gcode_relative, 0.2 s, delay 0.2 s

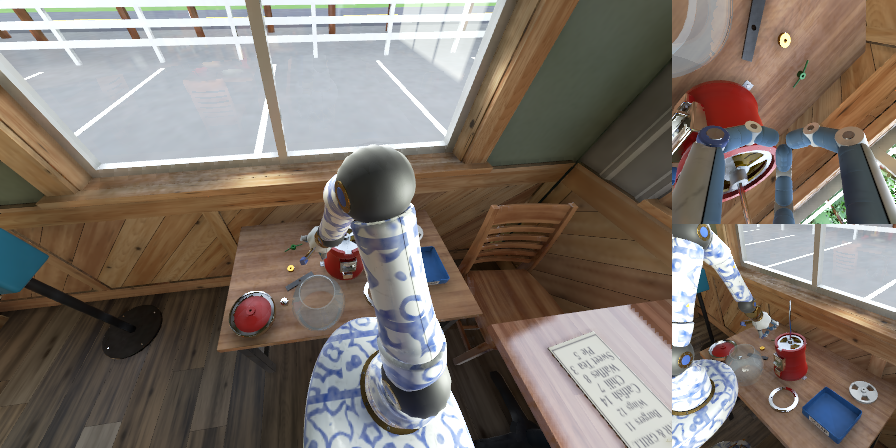R 519 154 215, 53 17 -83, 79 25 55, 9, tips 0 -15 132, 10 6 131, -10 5 131. Base. Head -7 49. Camera 18 142 882, 66 -8 -75, -12 -99 0

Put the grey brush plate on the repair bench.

G91 G1 X-2.2 Y-31.9 Z19.8 A-0.4 B-0.3 C-4.0 S12.7
